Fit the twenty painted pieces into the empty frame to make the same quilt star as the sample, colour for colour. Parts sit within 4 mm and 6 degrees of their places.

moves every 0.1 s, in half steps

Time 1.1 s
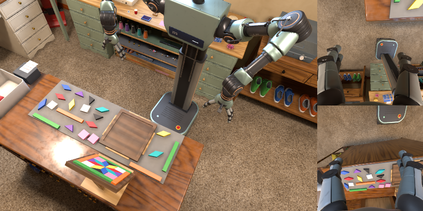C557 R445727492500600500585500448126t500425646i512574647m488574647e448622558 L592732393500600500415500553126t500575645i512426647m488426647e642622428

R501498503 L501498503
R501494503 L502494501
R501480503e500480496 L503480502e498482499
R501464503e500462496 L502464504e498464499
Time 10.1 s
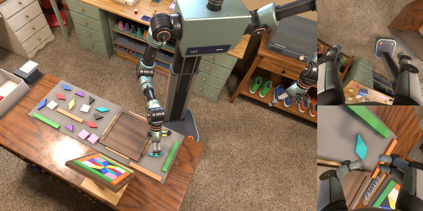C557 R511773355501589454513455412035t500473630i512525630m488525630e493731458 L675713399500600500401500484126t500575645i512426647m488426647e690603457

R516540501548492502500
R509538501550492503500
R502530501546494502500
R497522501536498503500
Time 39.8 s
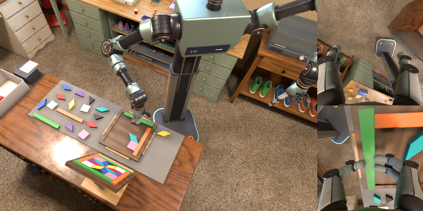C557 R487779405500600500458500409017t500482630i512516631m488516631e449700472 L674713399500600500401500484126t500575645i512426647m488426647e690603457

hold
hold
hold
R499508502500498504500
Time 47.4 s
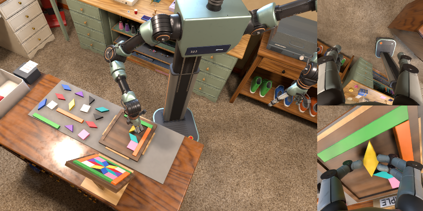C557 R481784394500600500566500425028t500477630i512522631m488522631e453707466 L674713399500600500401500484126t500575645i512426647m488426647e690603457

R501510503
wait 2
R499498502
Rt500502499m500498499
Rt500501500i500499500m500499500
R499500502t500499500i500501500m500501500
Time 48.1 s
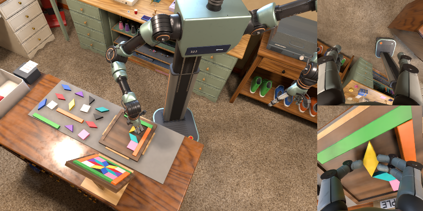C557 R481786394500600500566500425028t500477630i512522631m488522631e455708467 L674713399500600500401500484126t500575645i512426647m488426647e690603457

Rt500498500i500503500m500502500
Rt500497500i500504500m500504500
R501496503m500503500
R501492503
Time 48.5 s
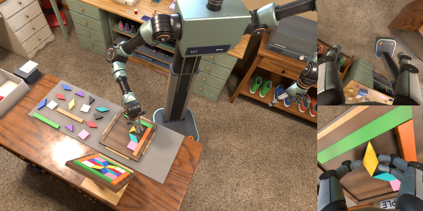C557 R481786394500600500566500425034t500474630i512525631m488525631e455708467 L674713399500600500401500484126t500575645i512426647m488426647e690603457

R499484502
R497474501500502500500
R488454500500518500500
R478436498500532500500
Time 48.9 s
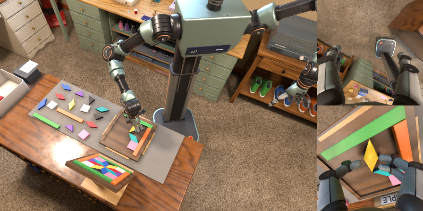C557 R480780394500600500562500421035t500474630i512526631m488526631e449701464 L674713399500600500401500484126t500575645i512426647m488426647e690603457

R470442495500548500500
R459470493500566500500
R459490493500568500500
R472498496500546500500
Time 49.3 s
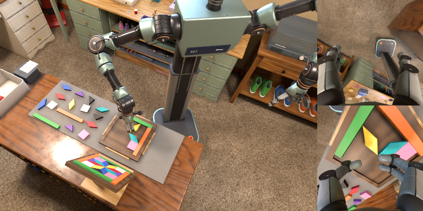C557 R473773392499600500529500404035t500474630i512526631m488526631e438681456 L674713399500600500401500484126t500575645i512426647m488426647e690603457

R487498499498522499500
R496498502498508499500
hold
R501498503
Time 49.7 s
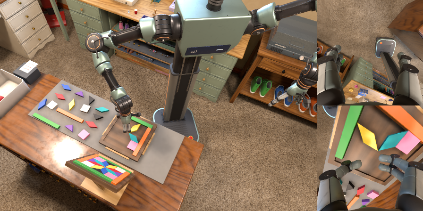C557 R470773392500600500513500401035t500474630i512526631m488526631e437678454 L674713399500600500401500484126t500575645i512426647m488426647e690603458

hold
hold
hold
B497500492
B492501477
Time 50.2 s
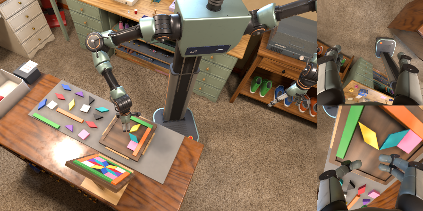C557 R469773394500600500511500401035t500474630i512526631m488526631e436678456 L673713397500600500401500486126t500575645i512426647m488426647e689603457

B486502460
B482503446
B479503438
B477504433
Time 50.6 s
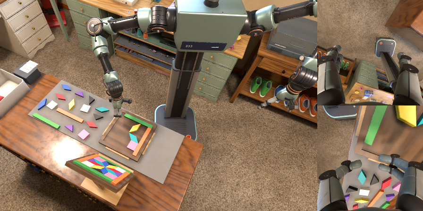C557 R455773420500600500495500400035t500474630i512526631m488526631e433677483 L657713390500600500400500502126t500575645i512426647m488426647e684603447

B478504436
B482503444
B486502457
B491501471
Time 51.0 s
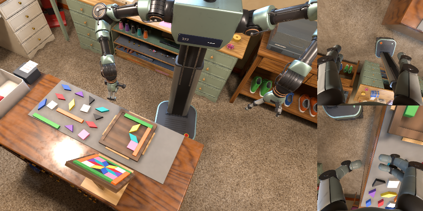C557 R446773447500600499480499402035t500474630i512526631m488526631e435678514 L641713386500600500402500518126t500575645i512426647m488426647e676602436

hold
hold
hold
hold
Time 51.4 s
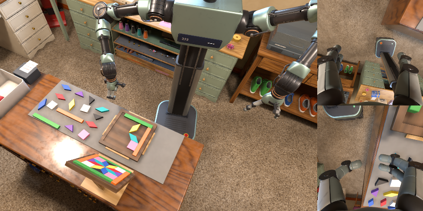C557 R446773447500600500479500402035t500474630i512526631m488526631e436678518 L640713384500600500402500519126t500575645i512426647m488426647e675603434

hold
hold
hold
hold
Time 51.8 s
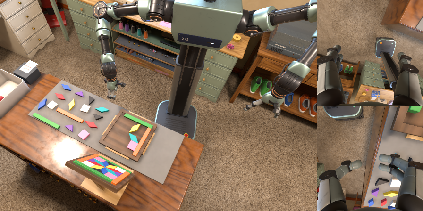C557 R446773448500600500479500402035t500474630i512526631m488526631e436678518 L640713385500600500402500519126t500575645i512426647m488426647e675603435

hold
R499498502500502500500t500502500i500499500m500499500
R488498500500518500500t500503499i500499499m500498499
R476498497500538500500t500504499i500497499m500497499
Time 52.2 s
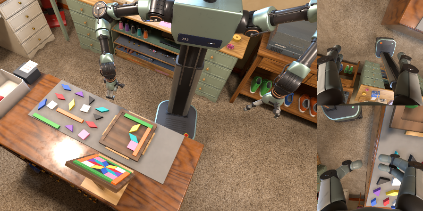C557 R444773447500600500470500405032t500476629i512525630m488525631e435677517 L640713385500600500402500519126t500575645i512426647m488426647e675603435

R458498495500562500500t500501500i500499500m500499500
R447498495500584500500t500501499i500498499m500498499
R439498495500594500500i500499500
R438498497499596502500t500501499
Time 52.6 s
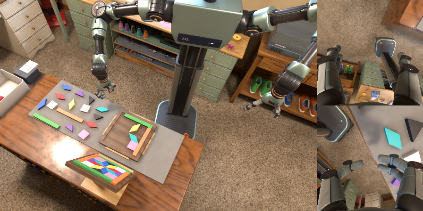C557 R434773446500600500426500433029t500477628i512523630m488523630e434676515 L640713385500600500402500519126t500575645i512426647m488426647e675603435

R439498500499596502500t500498501i500501501m500501501
R441496503500594500500t500500501i500499500m500499500
R440496505500594500500t500501500i500498500m500498500
R441498508499596502500t500501500i500499500m500499500
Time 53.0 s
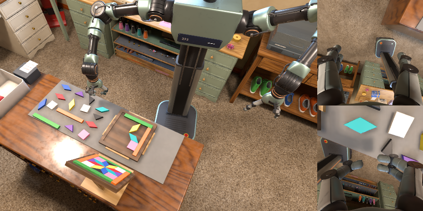C557 R421773446501600500400501499029t500477629i512523630m488522630e434675514 L640713385500600500402500519126t500575645i512426647m488426647e675603435

R442498511499596502500t500500501
R442498513500594500500t500499501
R443498516500594500500
R443498519502596501500
